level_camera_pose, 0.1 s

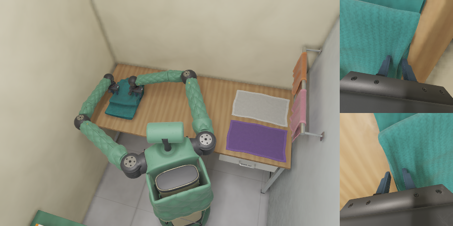R -462 1809 1356, 0 100 0, -96 0 28, 32. L -683 1816 1406, 0 100 0, -96 0 28, 31. Base. Camera 2698, -8 84 54, 100 10 0
R385952589500600500404500528032 L329954602500600500404500528031 B500500500

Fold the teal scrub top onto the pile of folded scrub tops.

R384952589500600500404500528026 L330954601500600500404500528025
